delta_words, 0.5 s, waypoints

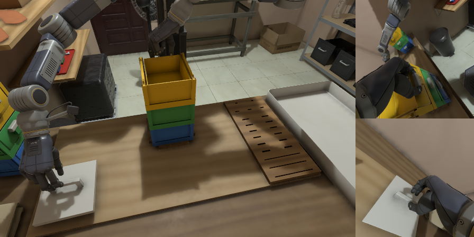R -359 515 281, 1 100 -9, 23 -9 -97, 26, tips 15 26 124, 23 67 125, 6 67 125, -10 41 66, -22 39 60. L -66 344 656, 2 99 -11, 98 0 18, 24, tips 15 -20 124, 15 -72 125, 6 -45 63, -10 -43 56, -22 -42 51. Base. Camera 627, -2 70 71, 100 2 0

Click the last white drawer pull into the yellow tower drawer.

R down 1 near 1 open 1t500499500i500501500m499500500r500500499l500500500 L near 1 tipaway 0 close 15t502478495i503520495m500500500r500500500l500500500 B500500500
